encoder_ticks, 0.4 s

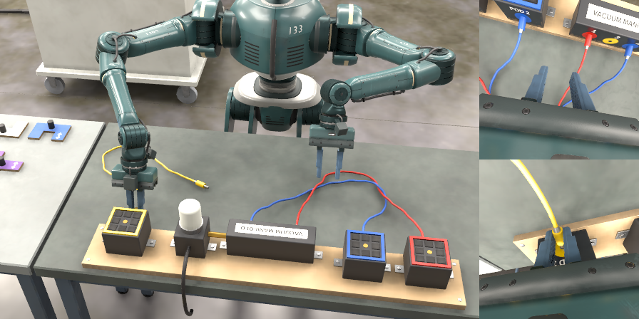R joints 102 46 -119 79 -89 55 35, 603 -319 56, 33 0 -94, 1 100 0, 14. L joints 102 47 -96 111 -107 77 66, 519 180 166, 46 0 -89, -1 -100 0, 36. Torso joints 382. Base. Camera 1657 130 1185, -75 -12 -65, -14 99 -2
3207,2571,689,2948,1039,2673,2444,14,3207,2581,953,3313,834,2929,2803,36,382,0,0,2048

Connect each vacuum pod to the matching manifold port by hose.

3201,2561,693,2928,1047,2674,2434,0,3206,2581,953,3311,834,2929,2802,36,382,0,0,2048
